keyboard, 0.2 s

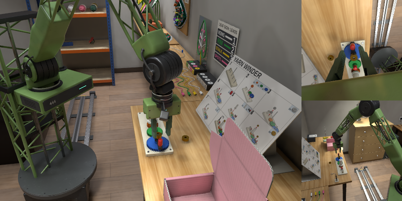R 36 491 646, 0 100 0, -96 0 -29, 38. Base. Camera 580, 0 48 88, 100 0 0

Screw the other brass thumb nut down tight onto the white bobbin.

> d16 r7 w14 q15 z3
